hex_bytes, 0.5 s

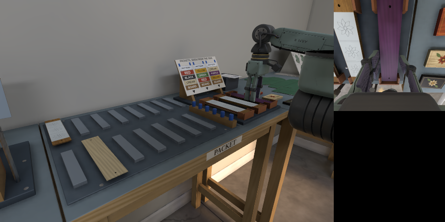R 372 230 776, 0 100 0, 80 0 60, 49. Base. Camera 260, 0 36 93, 100 1 0

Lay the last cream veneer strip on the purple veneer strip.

7FC7A674F8008008008E1800800800
